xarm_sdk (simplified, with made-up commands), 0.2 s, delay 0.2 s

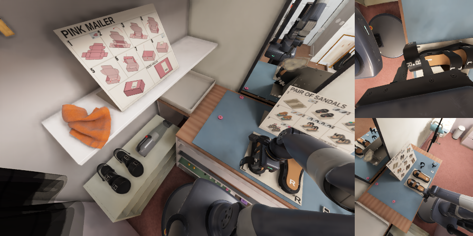R 337 -7 150, 1 1 -100, 99 16 1, 35. Base. Camera 0 196 707, 49 34 -80, 58 -82 0
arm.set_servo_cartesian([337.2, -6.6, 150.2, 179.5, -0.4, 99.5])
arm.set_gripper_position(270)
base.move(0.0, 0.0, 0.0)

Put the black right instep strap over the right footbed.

arm.set_servo_cartesian([373.9, -111.5, 160.5, 180.0, 0.0, 94.3])
arm.set_gripper_position(0)
base.move(0.0, 0.1, 0.0)
